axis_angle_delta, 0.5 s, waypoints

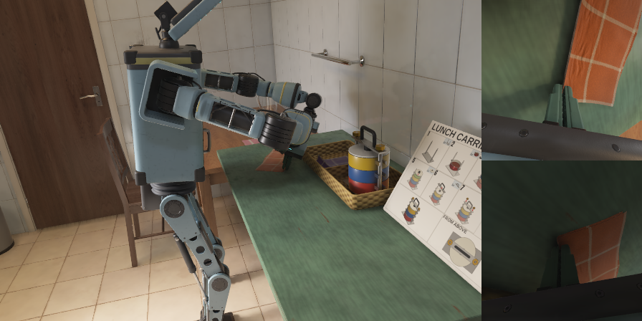R 388 -52 881, -18 36 -92, -81 48 34, 2. L 514 162 884, -38 -3 -92, -81 49 32, 2. Base. Camera 25 -1458 1482, 12 93 -36, 98 -17 -11

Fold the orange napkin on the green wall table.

right position: 0.0 -0.1 -0.1; rotation: 0.02 -0.43 -0.90 0.2; gripper: 3.0
left position: 0.1 0.2 0.0; rotation: 0.70 -0.16 0.70 0.7; gripper: 3.0
base: 0.0 0.0 0.0
